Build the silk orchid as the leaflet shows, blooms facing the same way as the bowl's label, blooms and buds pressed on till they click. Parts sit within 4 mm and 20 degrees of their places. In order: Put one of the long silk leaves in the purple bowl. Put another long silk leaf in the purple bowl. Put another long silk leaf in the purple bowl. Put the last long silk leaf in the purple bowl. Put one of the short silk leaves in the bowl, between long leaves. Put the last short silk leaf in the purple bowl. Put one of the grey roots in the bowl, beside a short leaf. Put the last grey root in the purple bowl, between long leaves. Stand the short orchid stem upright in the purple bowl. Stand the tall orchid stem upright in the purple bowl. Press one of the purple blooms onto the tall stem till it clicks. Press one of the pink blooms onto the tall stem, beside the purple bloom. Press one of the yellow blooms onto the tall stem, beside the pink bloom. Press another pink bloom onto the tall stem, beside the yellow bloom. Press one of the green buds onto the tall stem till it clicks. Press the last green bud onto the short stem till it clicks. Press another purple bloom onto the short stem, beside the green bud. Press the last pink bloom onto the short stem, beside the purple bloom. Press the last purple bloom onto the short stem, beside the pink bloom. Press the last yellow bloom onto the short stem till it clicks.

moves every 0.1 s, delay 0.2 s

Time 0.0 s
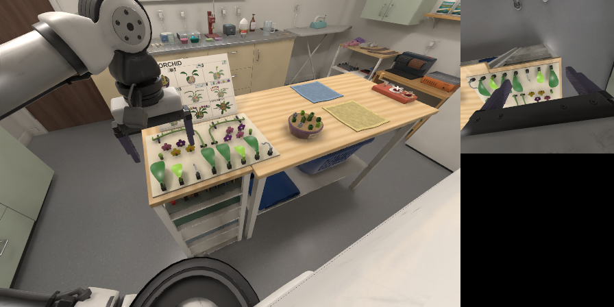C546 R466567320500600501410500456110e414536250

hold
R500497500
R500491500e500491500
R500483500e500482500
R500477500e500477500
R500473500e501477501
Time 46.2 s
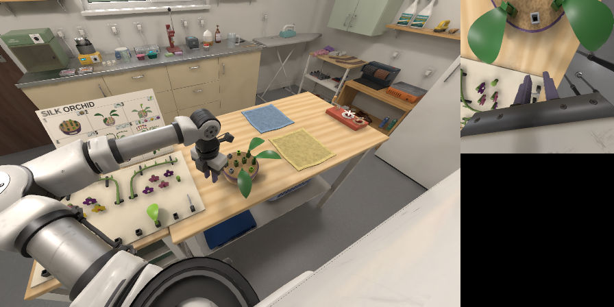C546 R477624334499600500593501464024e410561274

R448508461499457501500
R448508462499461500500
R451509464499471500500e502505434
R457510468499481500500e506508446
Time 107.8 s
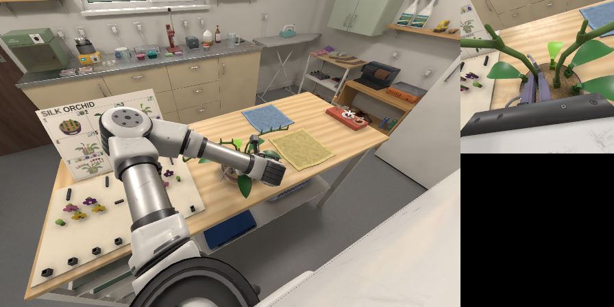C546 R510623368462552576590499544007e449556321

R500500500500500500518
hold
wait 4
R501499498
R505495492499501499500
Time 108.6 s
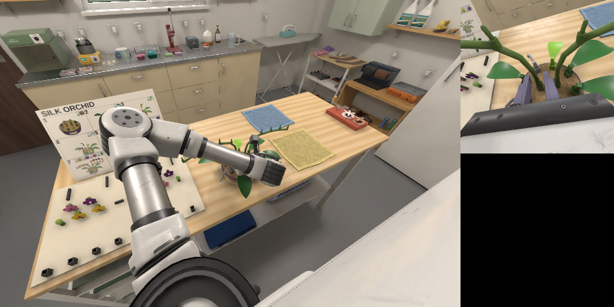C546 R510623368462552576590500544025e449556321

R508490485
R510482480500500500500
R509475481
R503468490
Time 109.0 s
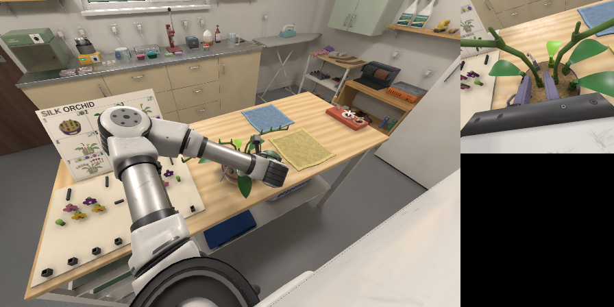C546 R512620363464553576590499544025e450555321

R495460498
R486451502499500500500
R478448503497500499500
R469456503494500497500
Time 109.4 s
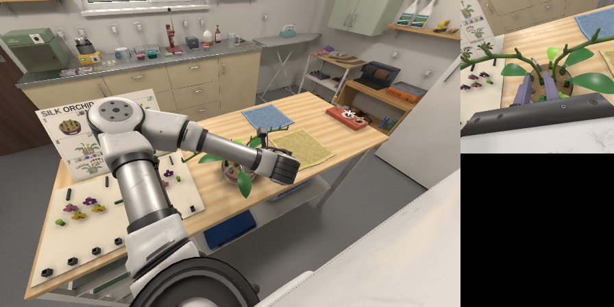C546 R511602359463554576590499544025e445546314

R460470503489500494500
R451487504483500491500
R447502504478500489500
R446518503477500488500
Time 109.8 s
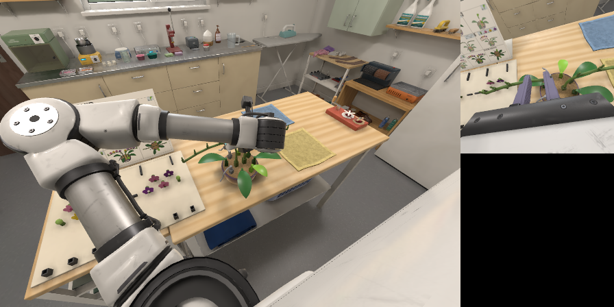C546 R494588361468569566590499544025e426545295

R449530503478500489500
R452539502480500490500
R454542502480500490500
R454543501480500491500
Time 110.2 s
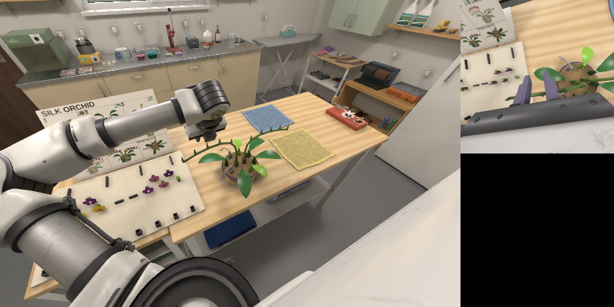C546 R474597362480588542590500544025e414559282

R454542501481501491500
R455542502482500491500
R456541502485500493500
R458539503490500495500
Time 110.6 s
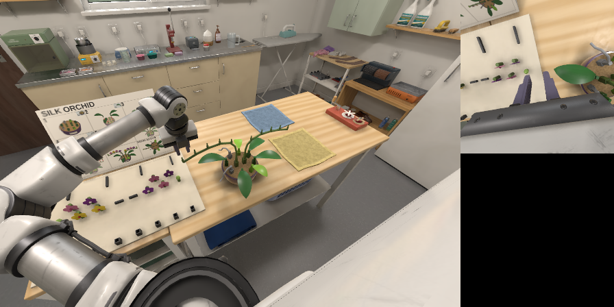C546 R454616363494599514590500543025e410570278

R465535503494500497500e498520499
R479527502e500517500
R492518501
R498508500
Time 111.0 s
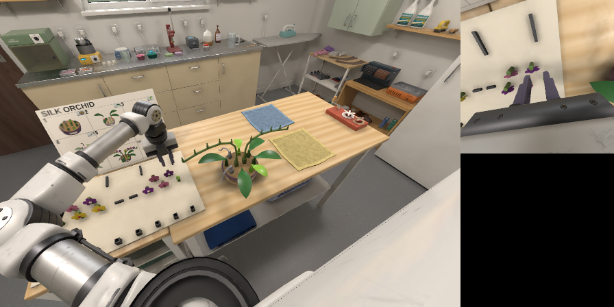C546 R438632364501600499590500543025e410579278

hold
R500500500
hold
R500502501500500501500
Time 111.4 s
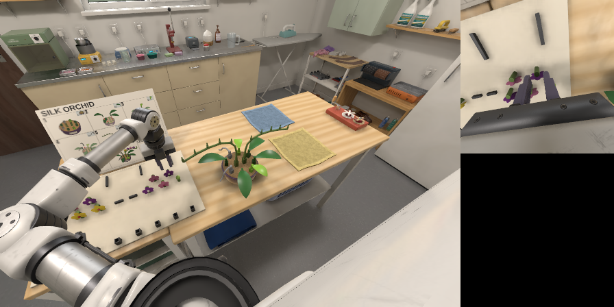C546 R437635364500600500590500543025e410579278

R498506502
R497511503501500502500
R498518502
R500520500
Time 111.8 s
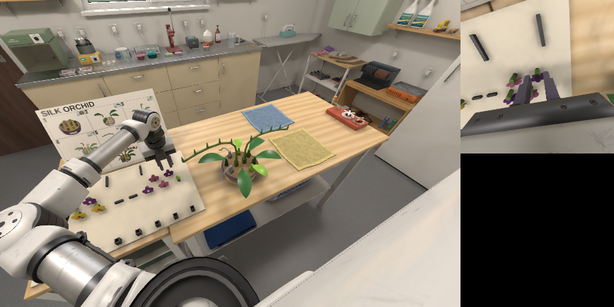C546 R436638365498600500590501543025e410580278

R500518500
R500512500
R501506500
hold
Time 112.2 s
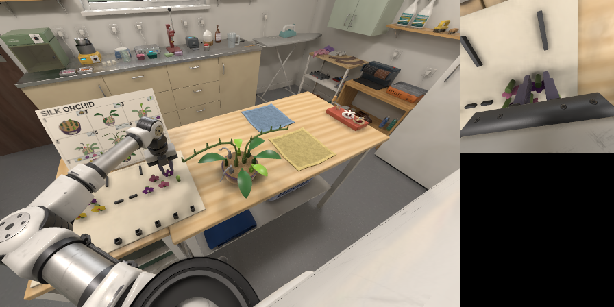C546 R436646365498600501590502543025e410584278

hold
R499500500500500500475
hold
R500500500
hold
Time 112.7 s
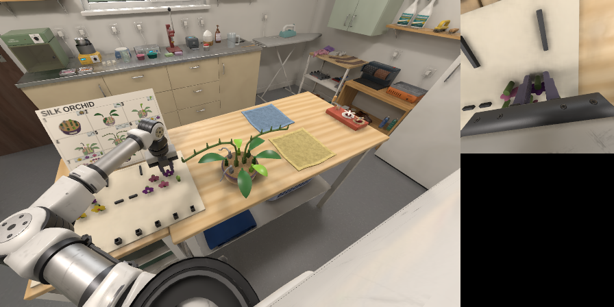C546 R436646365498600501590502543015e410584278

R500499500
R500491500
R501479500
R510467500
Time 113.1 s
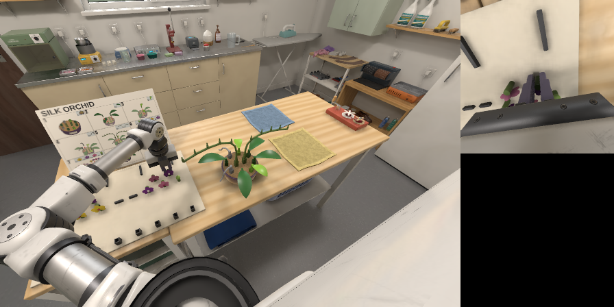C546 R436644365498600501590502543012e410583278

R522459500
R535456501
R544454501500500499500
R548453500
